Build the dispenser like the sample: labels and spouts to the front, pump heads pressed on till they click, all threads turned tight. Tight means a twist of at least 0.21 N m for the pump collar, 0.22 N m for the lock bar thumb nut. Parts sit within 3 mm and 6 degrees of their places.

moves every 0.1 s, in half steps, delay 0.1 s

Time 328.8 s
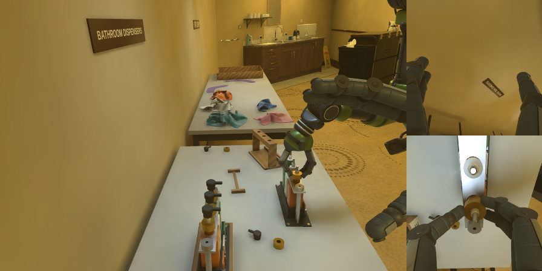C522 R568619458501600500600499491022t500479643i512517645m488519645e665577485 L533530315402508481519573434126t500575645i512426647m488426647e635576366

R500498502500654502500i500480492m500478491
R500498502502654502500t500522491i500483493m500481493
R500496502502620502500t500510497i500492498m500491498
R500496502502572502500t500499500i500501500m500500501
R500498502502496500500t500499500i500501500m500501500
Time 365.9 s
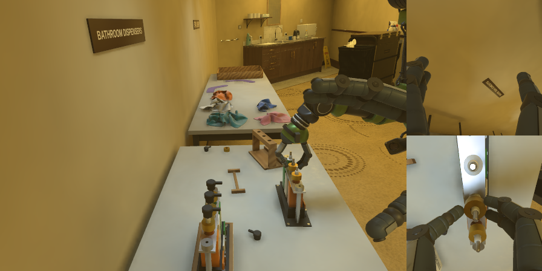C522 R569618472500600501600500493031t500475644i512523646m488523646e671576485 L533530314402508481519573434126t500575645i512426647m488426647e635576366

R505500503498542500500t500531486i500475490m500476491
R505500503498588500500t500531484i500474489m500476490
R502498502500626500500t500528486
R502498502500646500500t500529485i500474489m500475490
R502498502502654500500
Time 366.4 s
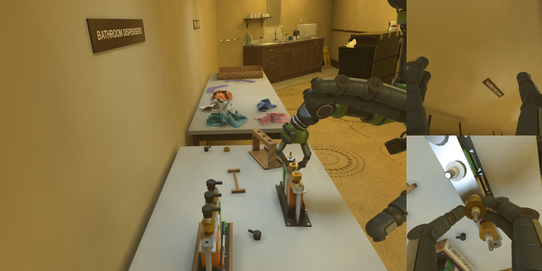C522 R570619472501600499585499448022t500480643i512519645m488519645e668576485 L533530315402508481519573434126t500575645i512426647m488426647e635576366

R502498502502652502500t500525489i500479492m500480493
R502498502502616502500t500511496i500491497m500491497
Rt500499500i500501500m500501500
R500498502502488500500t500498500i500502500m500502500
R500498500500422498500
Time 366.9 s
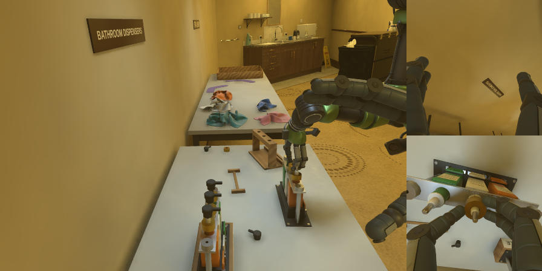C522 R570619472499600500520500402026t500478643i512520646m488521645e655577482 L533530314402508481519573434126t500575645i512426647m488426647e635576366

R502498500500374498500
R502498502500354500500
R502498502501348504500
R500498500501350504500t500496502i500501501m500502501
R498498500499384506500t500507499i500494499m500494499
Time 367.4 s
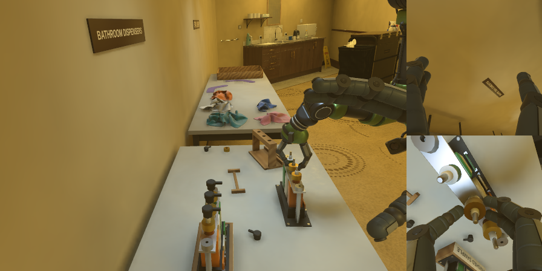C522 R570619472502600500588498453028t500476643i512522646m488522645e666577485 L533530315402508481519573434126t500575645i512426647m488426647e635576366

Rt500525490i500480493m500480493
R500498502499506504500t500539478i500469485m500468485
R502498502500570500500t500534480i500472486m500470486
R504498501500618500500t500529485i500474489m500472488
R502498500500642500500t500524490i500479492m500476491
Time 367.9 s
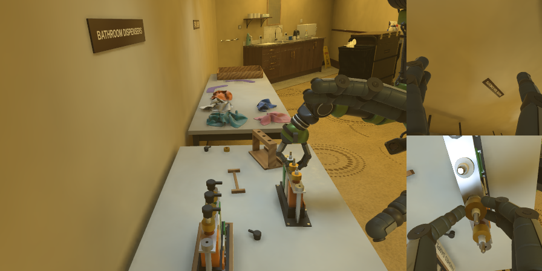C522 R570619472501600499595499469022t500480642i512518645m488520645e670576485 L533530315402508481519573434126t500575645i512426647m488426647e635576366

R502498500502652502500t500520493i500483494m500480493
R500498502502656502500t500521492i500482494
R500498502504626501500t500511496i500491497m500490497
R500498502502580500500t500501499i500501500m500501500
R500498502502506500500t500499499i500502500m500502500
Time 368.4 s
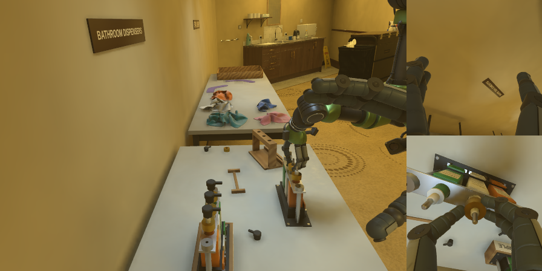C522 R570619472499600499527499404024t500479643i512519646m488520646e657577482 L533530314402508481519573434126t500575645i512426647m488426647e635576366

R502498502500434500500t500499500i500502500m500502500
R502498502500382500500t500499500
R504498501500356500500m500501500
R502498500500350502500
R500498500501350504500
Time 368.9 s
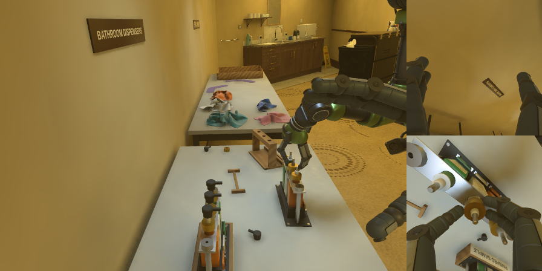C522 R570619472502600499574498433029t500476643i512521646m488523646e662577484 L533530314402508481519573434126t500575645i512426647m488426647e635576366

R498498500501378504500t500504500i500496499m500495499
R498498500501424506500t500522492i500482494m500482494
R500498500501490504500t500535481i500471487m500470487
R502498502500558500500t500536478i500470485m500470485
R504498501498608500500t500532483i500472488m500472488
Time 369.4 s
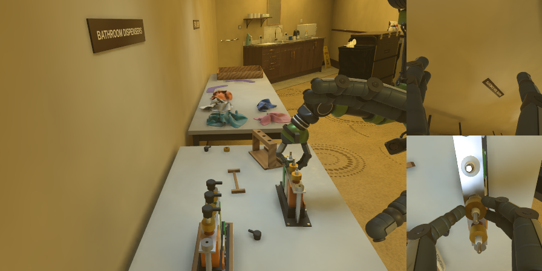C522 R570619472501600500598499480022t500480642i512518645m488520645e670576485 L533530315402508481519573434126t500575645i512426647m488426647e635576366

R502498502500638500500t500528486i500475489m500474489
R502498502500652502500t500527488i500476490m500475490
R500498502502656502500t500525489i500477491m500476491
R500498502502636502500t500515495i500487496m500486496
R500496502504590499500t500502499i500499500m500499500
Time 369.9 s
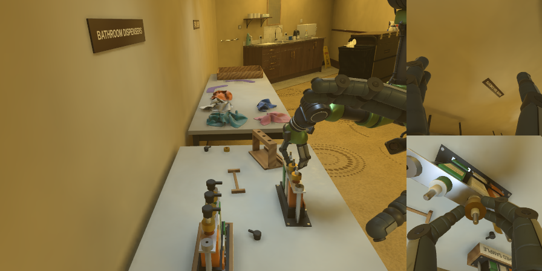C522 R570619472500600498545499411022t500480643i512518645m488520645e661577483 L533530314402508481519573434126t500575645i512426647m488426647e635576366

R500498502502522500500t500499500i500501500m500501500
R502498502502448500500t500499499i500502499m500502499
R502500500500392500500
R504498499500360500500m500501500
R502498500500350502500
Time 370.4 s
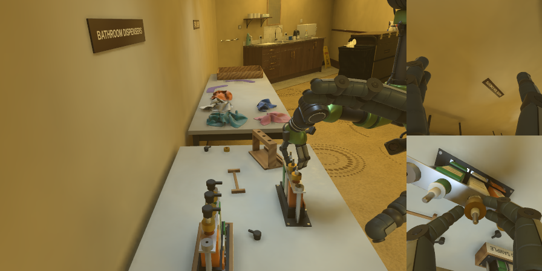C522 R570619472501600499554499416028t500477643i512521645m488523645e659577483 L533530314402508481519573434126t500575645i512426647m488426647e635576366

R502498502501350504500
R498498500501368504500t500495503i500503502m500501501
R498498500499414504500t500505500i500496500m500495499
R498498500499474504500t500523492i500482494m500481494
R502498502500546502500t500539479i500469486m500469486
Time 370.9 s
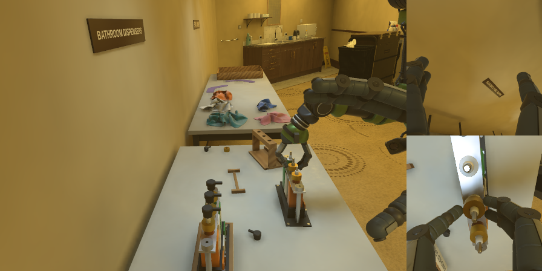C522 R569619472501600500599499489027t500477644i512520646m488521645e670576485 L533530314402508481519573434126t500575645i512426647m488426647e635576366

R504498501500600500500t500536479i500469485m500470486
R502498502500634500500t500532482i500471486m500471487
R502498502500650502500t500529486i500474489m500474489
R502498502502656502500t500526488i500476490m500476491
R500498502502642502500t500517494i500484495m500484495
